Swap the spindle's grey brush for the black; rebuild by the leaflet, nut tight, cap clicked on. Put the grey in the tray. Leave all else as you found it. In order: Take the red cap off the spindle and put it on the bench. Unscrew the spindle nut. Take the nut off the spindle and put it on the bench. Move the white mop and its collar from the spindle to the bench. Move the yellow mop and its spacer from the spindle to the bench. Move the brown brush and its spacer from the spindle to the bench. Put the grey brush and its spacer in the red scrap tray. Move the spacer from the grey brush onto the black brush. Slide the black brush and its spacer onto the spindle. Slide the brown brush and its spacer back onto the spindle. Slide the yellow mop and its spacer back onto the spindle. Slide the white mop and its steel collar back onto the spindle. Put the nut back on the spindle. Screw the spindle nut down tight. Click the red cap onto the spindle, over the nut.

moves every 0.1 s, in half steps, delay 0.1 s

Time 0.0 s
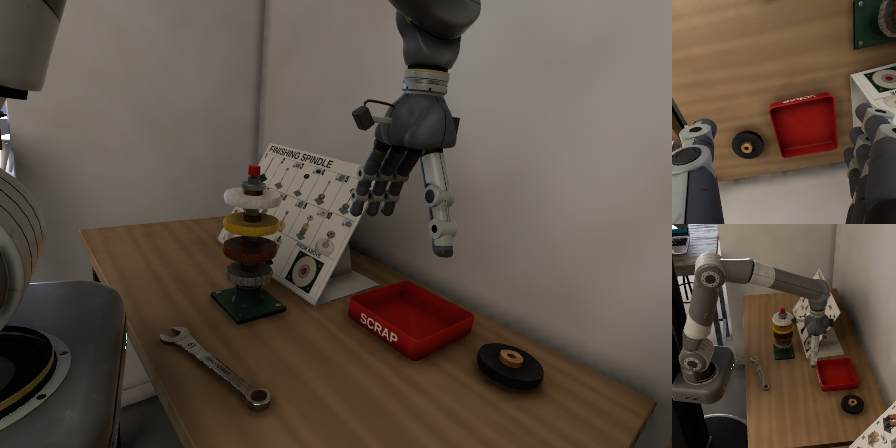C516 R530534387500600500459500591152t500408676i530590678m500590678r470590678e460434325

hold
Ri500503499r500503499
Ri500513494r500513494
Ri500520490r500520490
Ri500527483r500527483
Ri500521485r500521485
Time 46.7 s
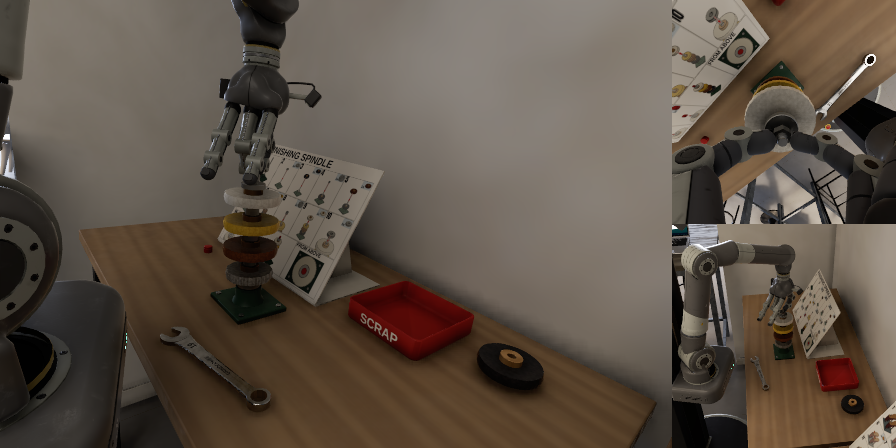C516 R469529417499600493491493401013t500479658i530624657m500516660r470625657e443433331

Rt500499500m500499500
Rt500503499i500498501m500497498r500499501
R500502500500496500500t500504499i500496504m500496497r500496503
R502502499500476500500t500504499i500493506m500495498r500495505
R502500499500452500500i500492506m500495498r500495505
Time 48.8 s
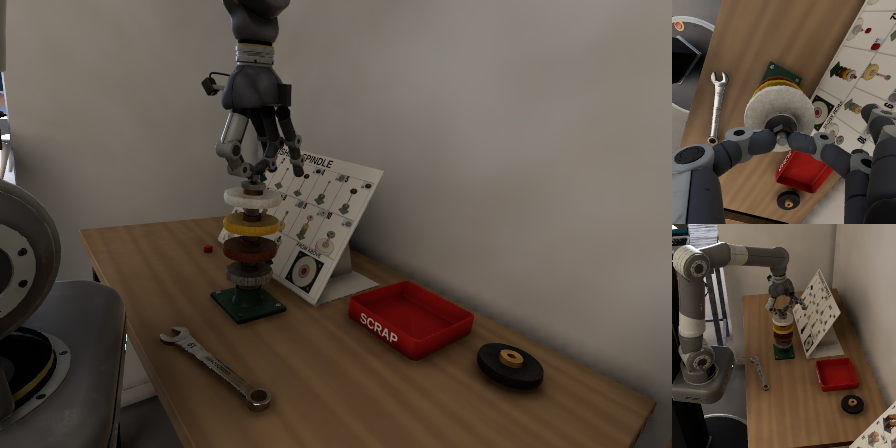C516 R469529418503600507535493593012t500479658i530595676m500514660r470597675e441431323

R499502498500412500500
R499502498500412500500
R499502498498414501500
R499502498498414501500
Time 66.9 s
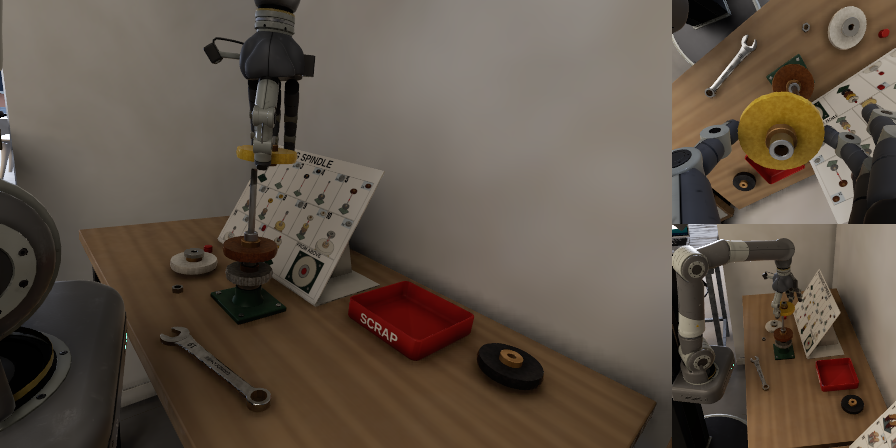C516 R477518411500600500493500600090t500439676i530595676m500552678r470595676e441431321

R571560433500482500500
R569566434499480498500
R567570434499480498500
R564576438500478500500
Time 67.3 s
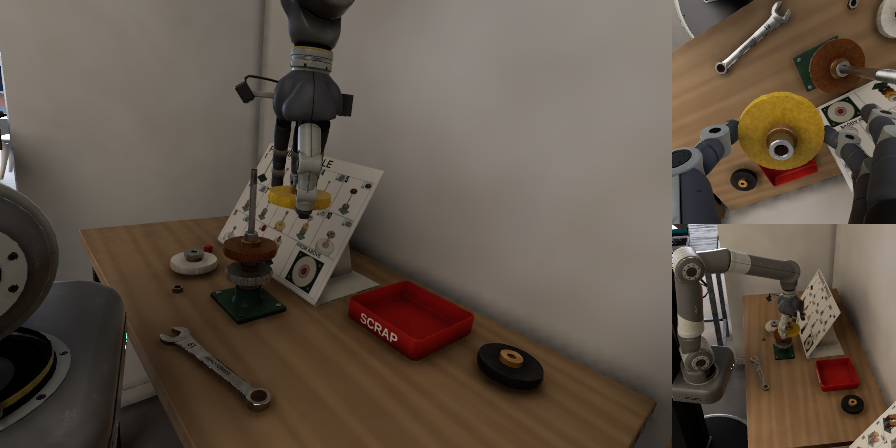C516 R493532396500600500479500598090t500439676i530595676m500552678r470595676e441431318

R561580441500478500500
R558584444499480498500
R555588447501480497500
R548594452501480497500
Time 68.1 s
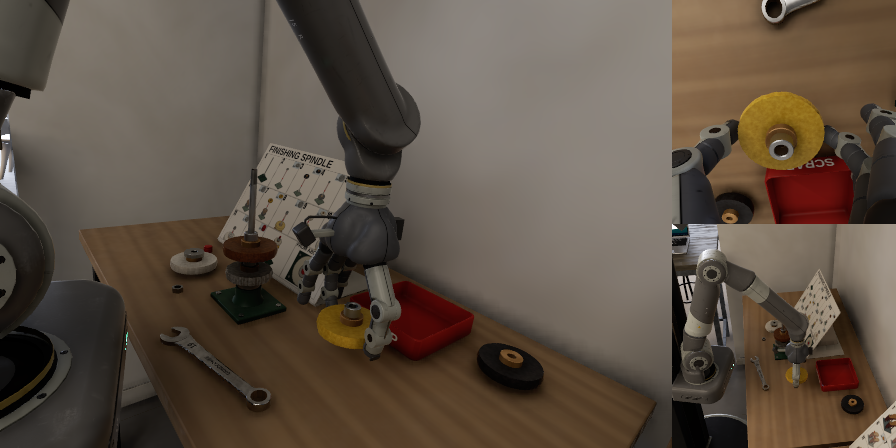C516 R515573375499600499451500587090t500439676i530595676m500552678r470595676e456435331

R505550496
R501532502
R498524501
R498512501500500500500
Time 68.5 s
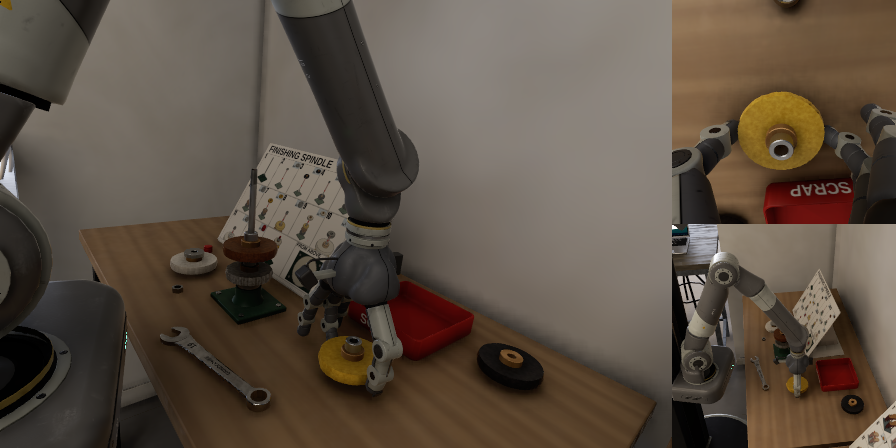C516 R516584374500600500449500586090t500439676i530595676m500552678r470595676e464438338

hold
R500500500
hold
Rt500511500m500483499
R500502500t500504500m500494500
R500504500t500499500m500501500
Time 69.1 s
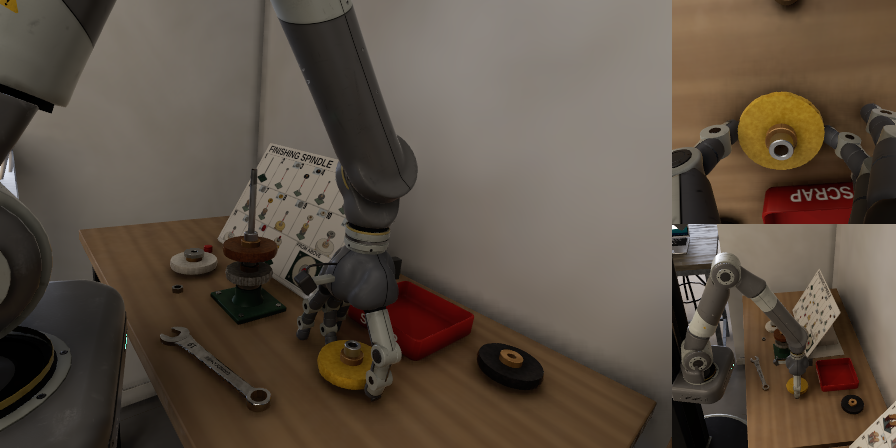C516 R516585374500600500449500586090t500439676i530595676m500552678r470595676e465439339

Rt500498500m500502500
Rt500497501m500503500
Rt500496501m500504500
Rt500488501i500514493m500514500r500514493
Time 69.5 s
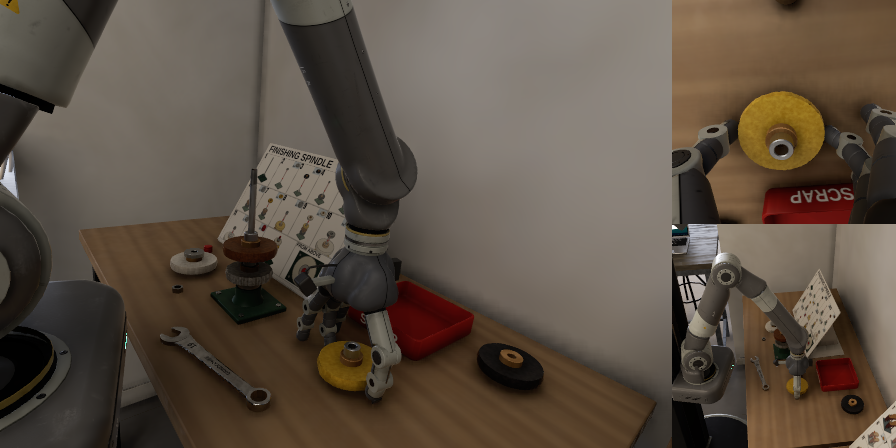C516 R516586374500600500449500586095t500437676i530595676m500555678r470595676e465439339

Rt500489500i500520489r500517491
R500496500t500493499i500522486r500517490
R500476500t500498499i500515489m500504500r500516489
R501452502t500502499i500510492r500513490
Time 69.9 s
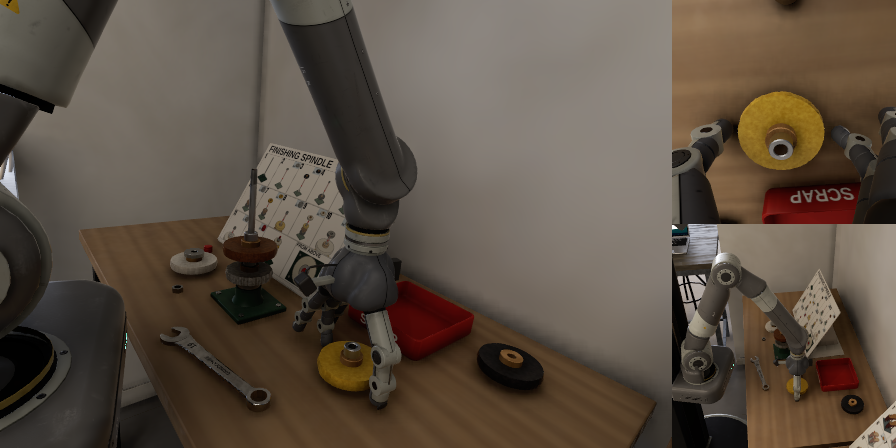C516 R516585374500600500449500586118t500427677i530613666m500568678r470610668e465439339

R499430513503502497500i500506495r500509493
R499418530504506494500i500504497r500505496
R491412557507512489500
R483410581506518483500
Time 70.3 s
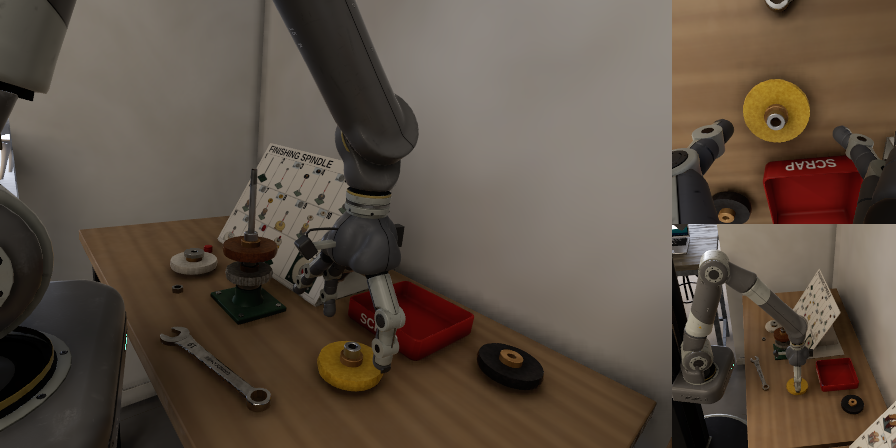C516 R516571377503600502450500587118t500428676i530624658m500570678r470624657e457435331

R469414595508522480500
R457420597511522477500
R444430589510522475500
R430438582508524476500
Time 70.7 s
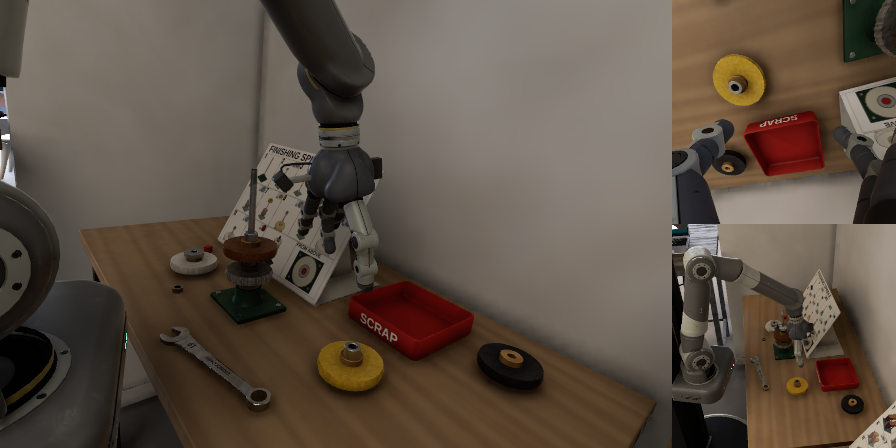C516 R510552397519598507465500594118t500429676i530625657m500570678r470625657e446432325

R417450574506524476500
R402460564505522474500
R388480550505522474500
R381504536504520477500
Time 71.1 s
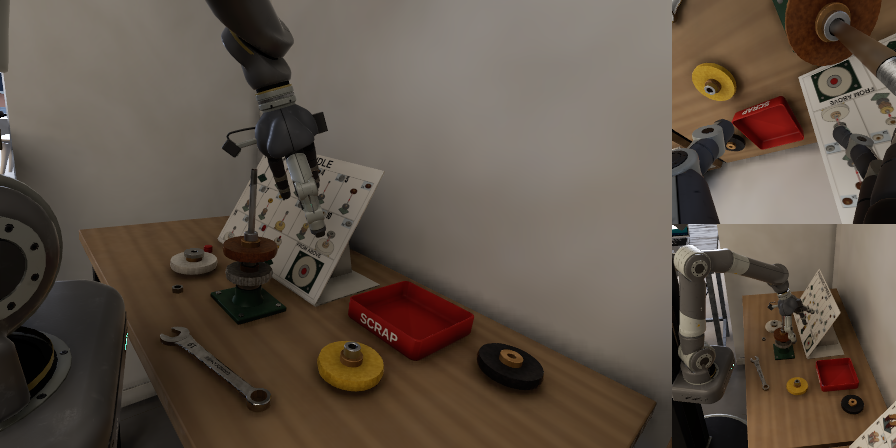C516 R492540413538592506482500598118t500429676i530625657m500570678r470625657e440431324

R396538519501518480500
R424566507501514485500
R458578501501508491500
R484574497500504496500
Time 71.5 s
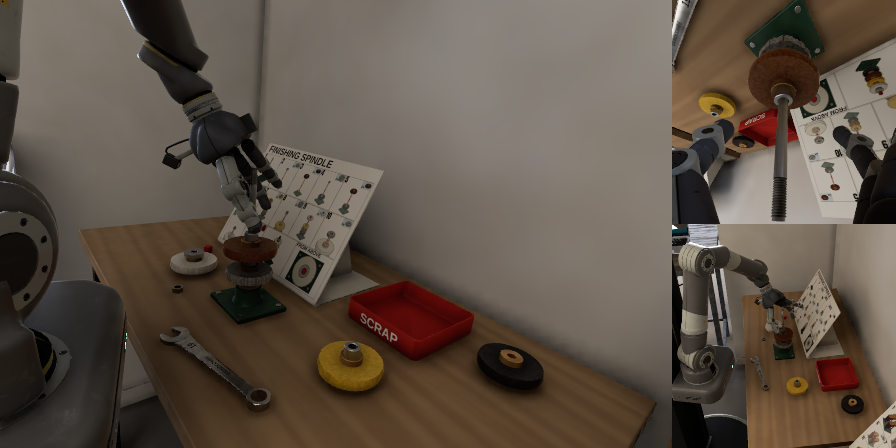C516 R470546418553585502496500600118t500429676i530625657m500570678r470625657e437433334

R497562497
R500550500e494512530
R500530500
R499510498
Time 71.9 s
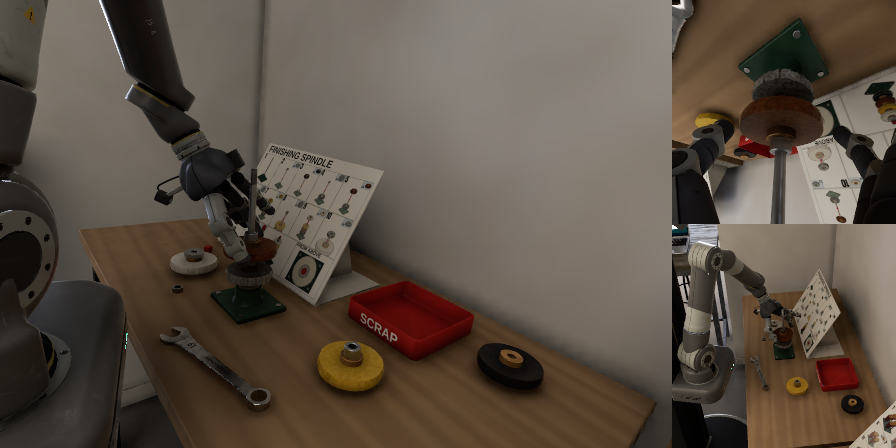C516 R468561418555584501499500600118t500429676i530625657m500570678r470625657e437437344

hold
hold
Rt500501500m500499500
Rt500504500m500496500
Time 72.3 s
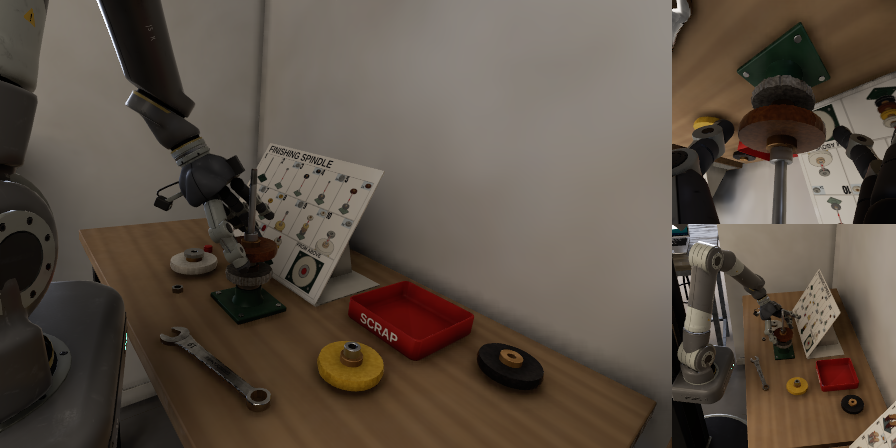C516 R468562418555584501498500600118t500429676i530625657m500570678r470625657e436437345

hold
Rt500504500m500496500
Rm500496500
Rt500502500m500496500
Rt500503500m500496500
Rt500503500m500496500
Rt500504500m500496500
Rm500496500
Rt500503500m500495500
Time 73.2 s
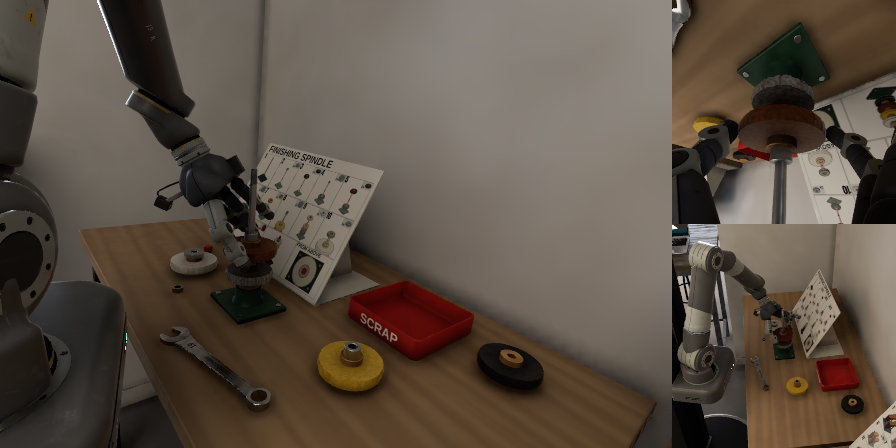C516 R468562418555584501498500600101t500436676i530625657m500560678r470625657e436437345

Rt500503500m500495500
Rt500504500m500495500
Rt500504500m500495500
Rt500501500m500499500
Rt500505500i500498501m500491499r500498502
Rt500510500i500494505m500483498r500494505
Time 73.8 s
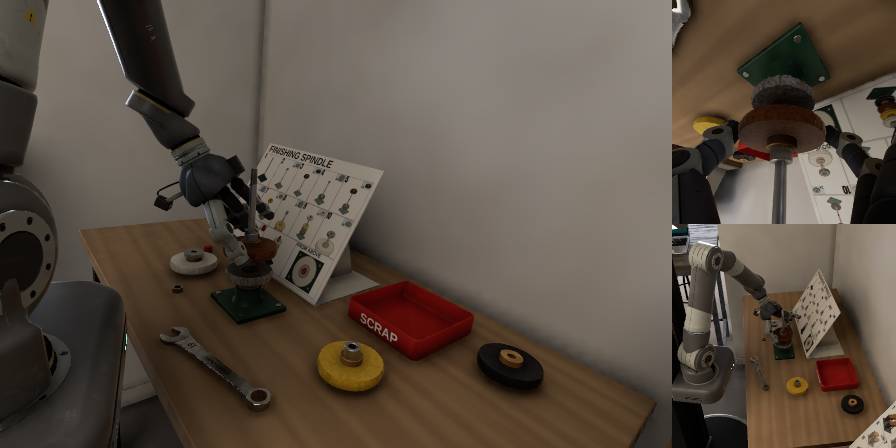C516 R468562418555584501498500600093t500439676i530625657m500555678r470625657e436437345

Rt500513500i500493506m500479498r500491508
Rt500513500i500492506m500481498r500492507
Rt500516500i500492506m500479498r500492506
R500498500i500492506r500492506
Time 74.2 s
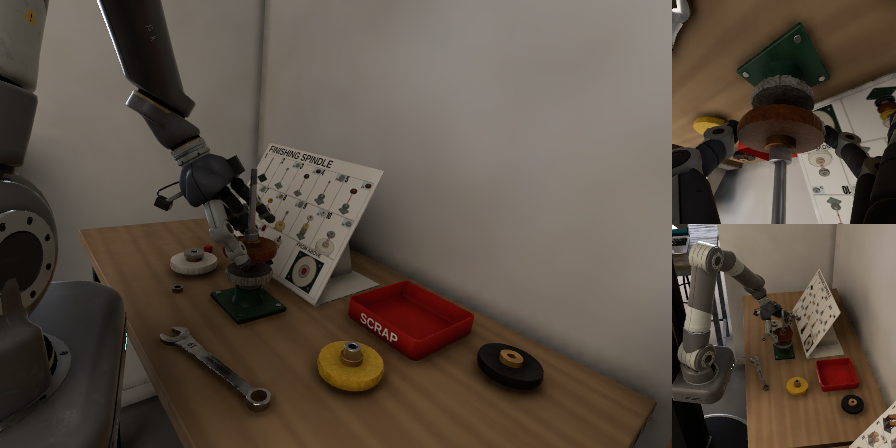C516 R468562418555584501498500600090t500439676i530619662m500552678r470618663e436437345

R500492500i500492505
R500484500i500492505
R500466500i500492505m500478498r500499500
R500446500i500492504
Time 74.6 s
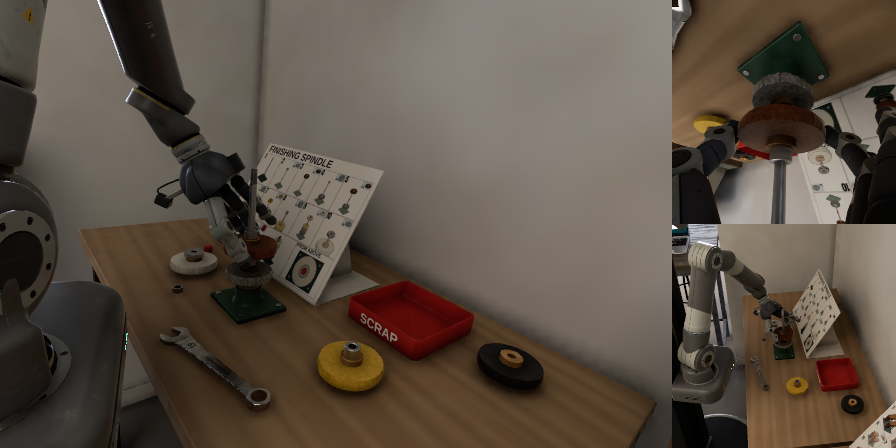C516 R468561418555584501498500600090t500440676i530608670m500553678r470609670e436437344

R502446499498500511500
R504456500497500527500i500496502r500495503
R506464500499502537500i500495502r500493504
R506466500501502542500
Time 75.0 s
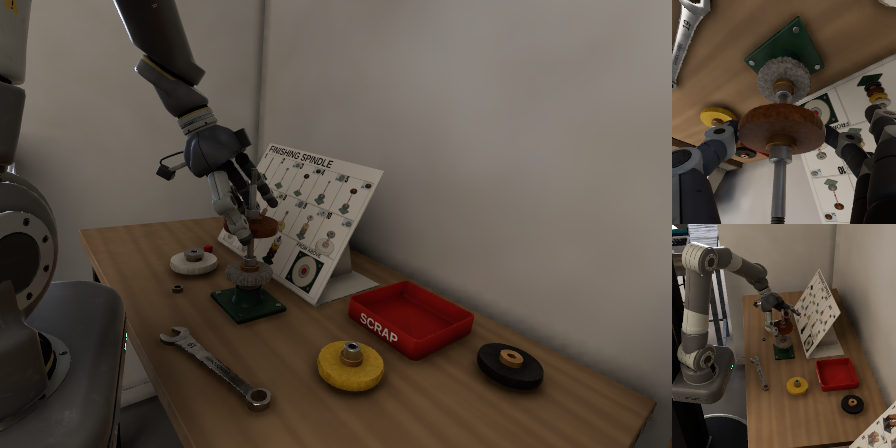C516 R468550418546589500498501600090t500440676i530599674m500553678r470606671e438434335

R509466501500500545500
R509466501500500545500r500497501
R509468501500500545500
R509468501500500545500r500497501
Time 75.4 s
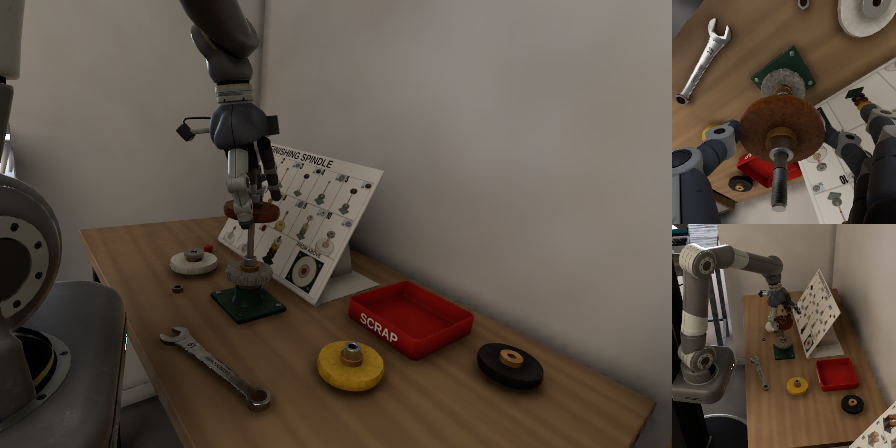C516 R469543418515599500498500600089t500440676i530595676m500553678r470600674e441433330

R507468502499502532500r500496501
R504468500499502515500
R500468500500500500500
R497468499499500485500
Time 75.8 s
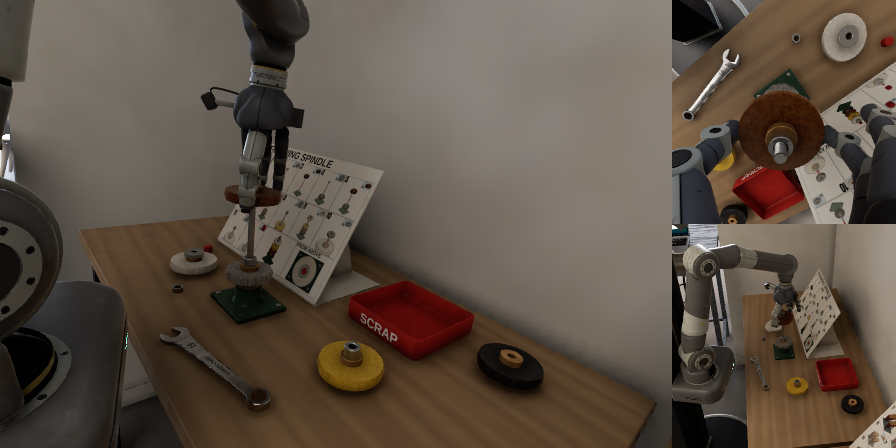C516 R470536418492600500498500600089t500440676i530595676m500552678r470595676e444433330

R497460499499500485500
R498448501
R502440499499500498500
R500438500
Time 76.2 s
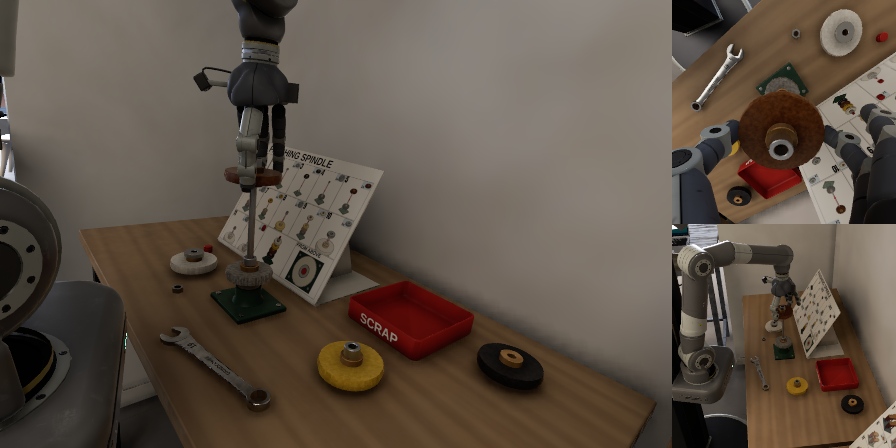C516 R469526418499600500498500600089t500440676i530595676m500552678r470594676e442432327

R488450509
R474472522
R454500543
R432522564
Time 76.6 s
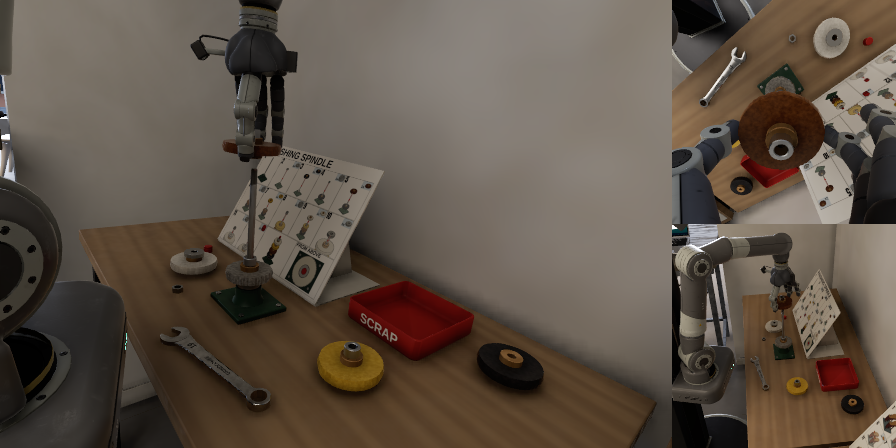C516 R468516420500600500498500600089t500440676i530595676m500552678r470594676e441432326

R420536572
R418544573
R418550573
R420554572
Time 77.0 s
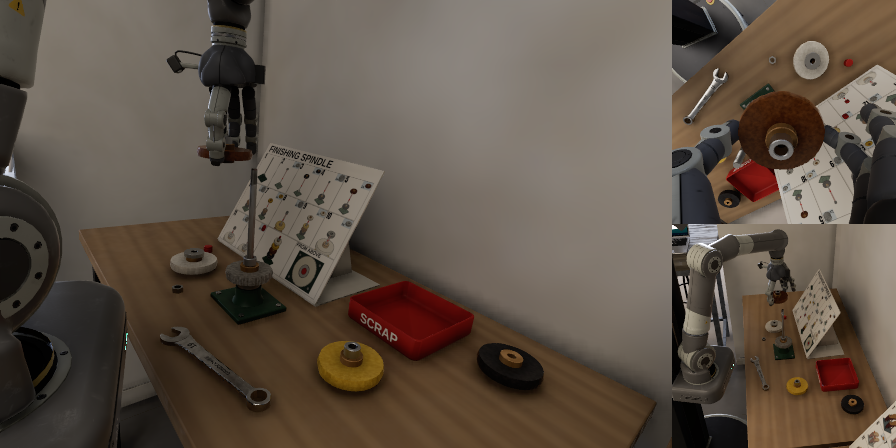C516 R450523436500600499498501600089t500440676i530595676m500552678r470594676e442435339

R420558572e484530572
R423562569
R425566568
R427570568
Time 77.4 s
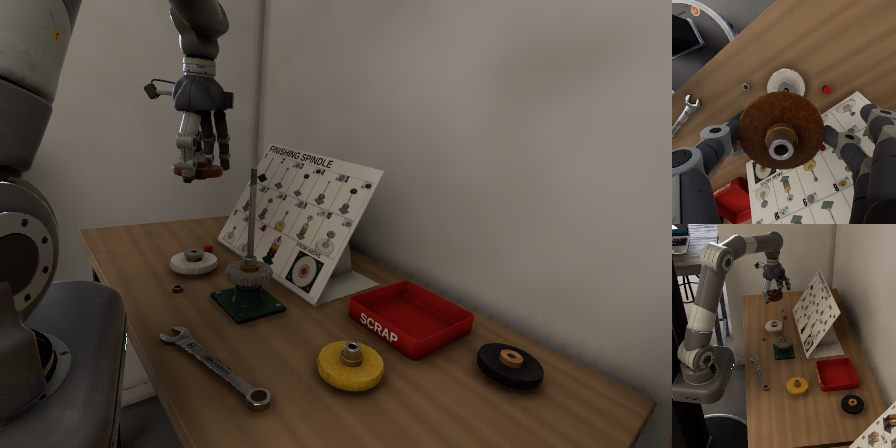C516 R435534450500600499498501600089t500440676i530595676m500552678r470594676e439443357

R428574565
R431580560
R438586557
R445592553
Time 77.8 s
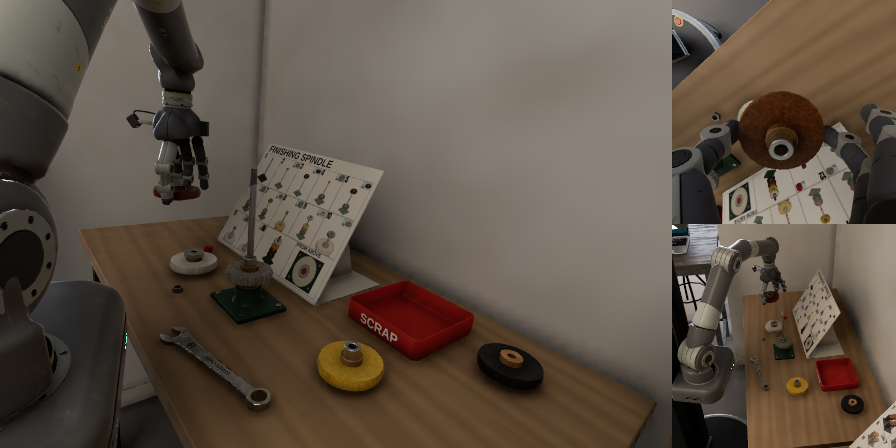C516 R418550465500600499498501600089t500440676i530595676m500552678r470594676e434455374

R454596543
R463598533
R481584522
R493560509
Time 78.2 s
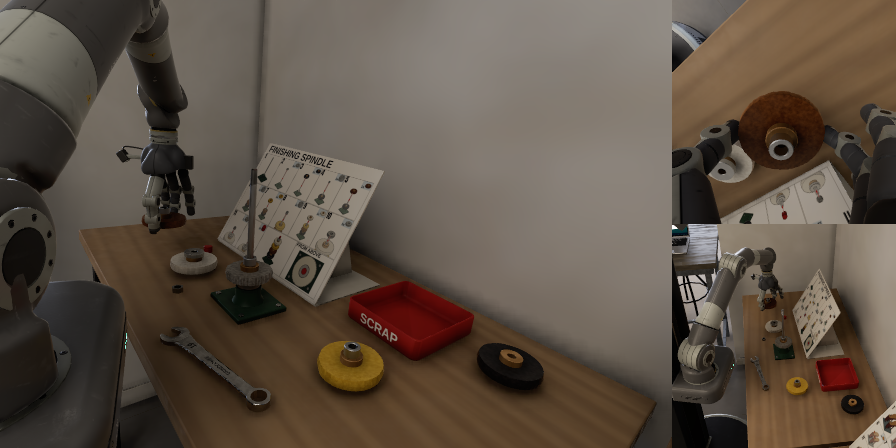C516 R406573476500600499498501600089t500440676i530595676m500552678r470594676e428469387

R501538502
R502528499
R501518502
hold
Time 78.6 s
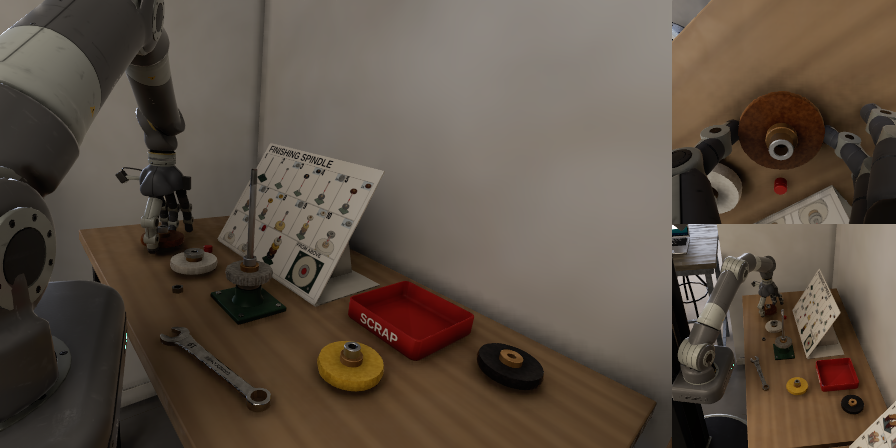C516 R404584477500600499498501600089t500440676i530595676m500552678r470594676e428474391

hold
R501498497
hold
R502500499t500510500m500486499
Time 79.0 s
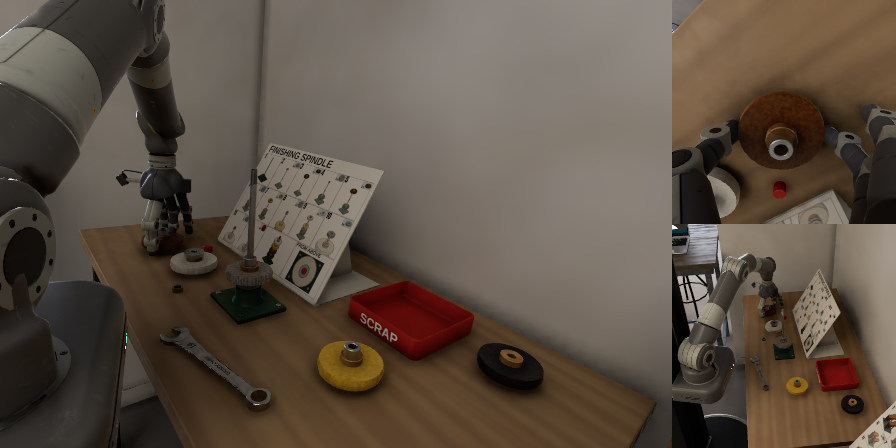C516 R404585477500600500498500600089t500440676i530595676m500552678r470594676e428474391

R500502500t500502500m500497500
R500504500t500499500m500501500
Rt500498500m500502500
Rt500497501m500503500
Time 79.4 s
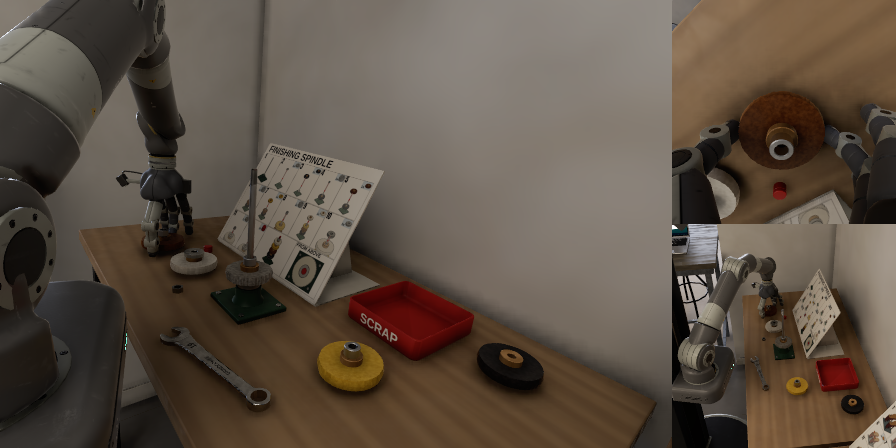C516 R405585477500600500498500600091t500439676i530595676m500554678r470594676e428474391

Rt500493501i500504498m500506500r500504498
Rt500487501i500515492m500515500r500517491
Rt500489500i500520489m500513500r500520489
R500494500t500494499i500519488r500516490
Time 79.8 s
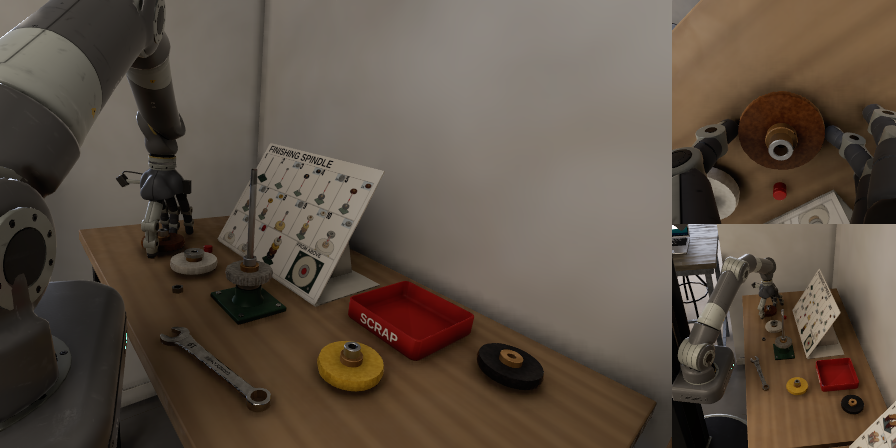C516 R405586477500600500498500600102t500434677i530597675m500559678r470597675e428474391

R500474500t500499499i500515489r500512491
R503454497t500502499i500510492r500510492
R507442491501500497500r500507495
R520440480500500494500i500503497r500504497
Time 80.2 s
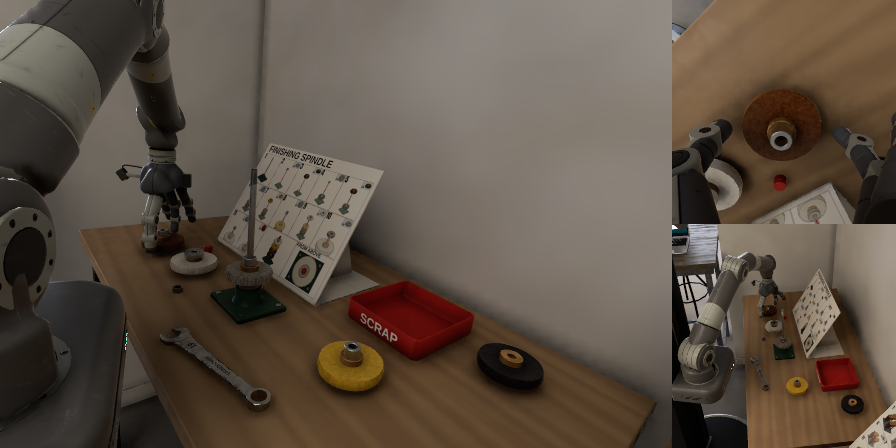C516 R405580477500600500498500600120t500426676i530621660m500569678r470619661e428472389

R542444459498500490500r500502498
R565450439499500485500
R579458426499500479500
R583466420499500475500
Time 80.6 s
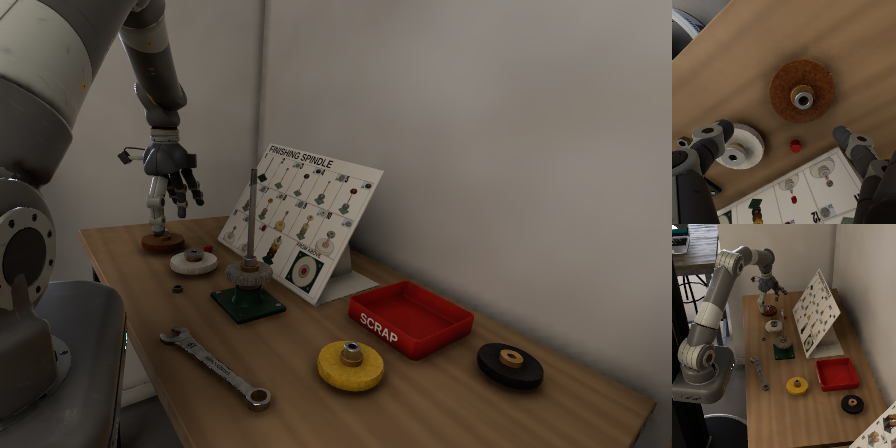C516 R412569471506600500498500600118t500428676i530624657m500570678r470623658e430460380

R584474417498500473500
R588478416498500473500
R588484416498500471500
R588488416500502470500
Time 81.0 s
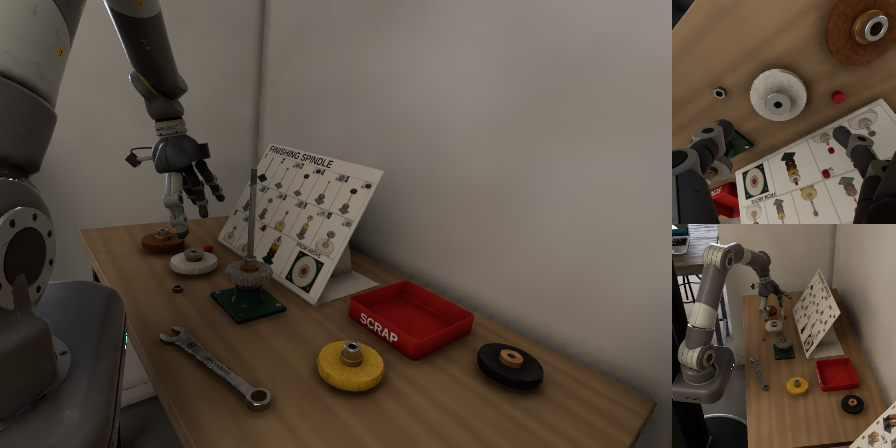C516 R431562453523597501498499600118t500429676i530624657m500570678r470624657e431447364

R588492416500502472500
R586496417499500475500
R587504418498500477500
R579510426497500480500
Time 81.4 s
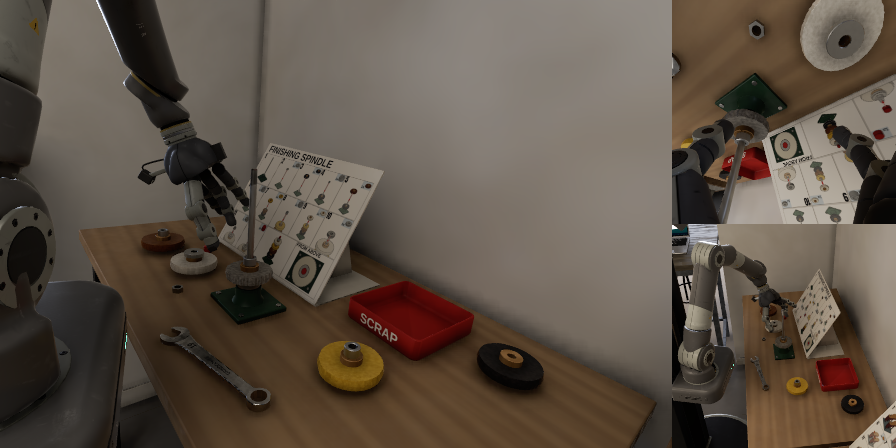C516 R451560434542591502498499600118t500429676i530624657m500570678r470624657e431440351

R560518443499500485500
R539530462498500490500
R519542482
R505550496e487516535
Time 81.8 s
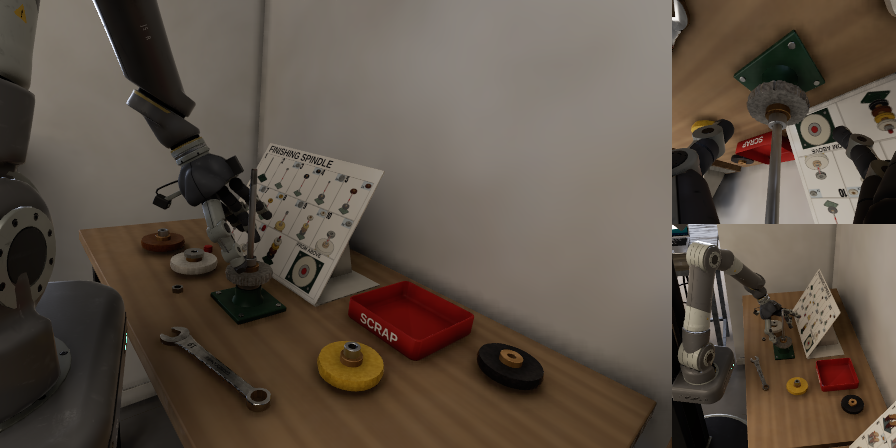C516 R467564419553584501498500600118t500428676i530624657m500570678r470624657e433437346

R500546500
R497536499
R499518498
R500504500
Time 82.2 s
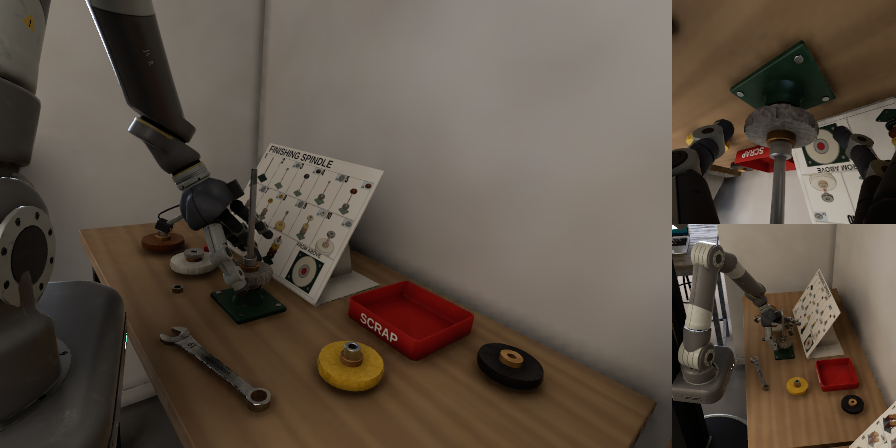C516 R468573418554584500498501600118t500428676i530624657m500570678r470624657e431441353

hold
hold
Rt500504500m500496500
hold
Rt500504500m500495500
